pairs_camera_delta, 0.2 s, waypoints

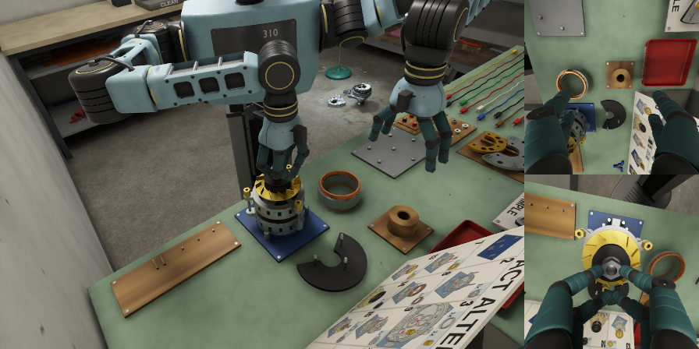R 44 -5 683, 8 76 65, 69 -52 51, 17, tips 19 -17 130, 19 17 130, -19 5 126, -19 -5 126. L 271 -55 633, 9 75 65, 58 49 -65, 108, tips 19 62 131, 19 -62 132, -19 -62 132, -19 62 131. Base. Camera 611, -9 -76 -65

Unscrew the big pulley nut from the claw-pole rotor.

R: position x=+3 y=-4 z=+2 rotation rx=-1.2 ry=-10.6 rz=-9.0 grip=-16 thumb thumb_x=+0 thumb_y=+34 thumb_z=-23 index index_x=+0 index_y=-47 index_z=-43 middle middle_x=+0 middle_y=-34 middle_z=-33 ring ring_x=+0 ring_y=+35 ring_z=-33 | L: position x=+0 y=+0 z=+0 rotation rx=-0.1 ry=+0.0 rz=+0.0 grip=+1 thumb thumb_x=+0 thumb_y=+0 thumb_z=+0 index index_x=+0 index_y=+0 index_z=+0 middle middle_x=+0 middle_y=+0 middle_z=+0 ring ring_x=+0 ring_y=+0 ring_z=+0 | base forward=+0 left=+0 turn_left=+0.0
